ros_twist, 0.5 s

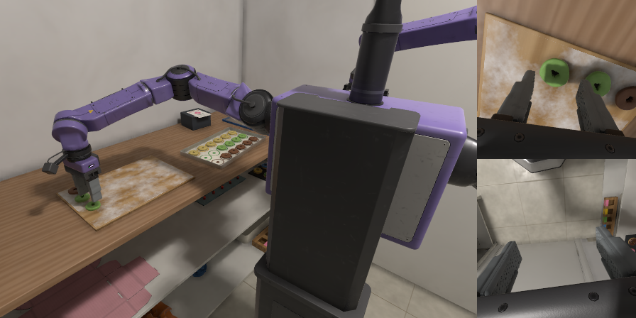R 355 56 267, 0 0 -100, 0 100 0, 94. L -230 648 56, 0 0 -100, -7 100 0, 53. Base. Camera -547 -98 534, 74 50 -46, 57 -82 2

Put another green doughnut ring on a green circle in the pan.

right_twist: {linear: {x: 0.000, y: 0.000, z: 0.000}, angular: {x: 0.00, y: 0.00, z: 0.00}}
right_gripper: {position: 0.094}
left_twist: {linear: {x: 0.001, y: -0.005, z: -0.047}, angular: {x: 0.00, y: 0.00, z: 0.00}}
left_gripper: {position: 0.053}
cmd_vel: {linear: {x: 0.000, y: 0.000}, angular: {z: 0.000}}
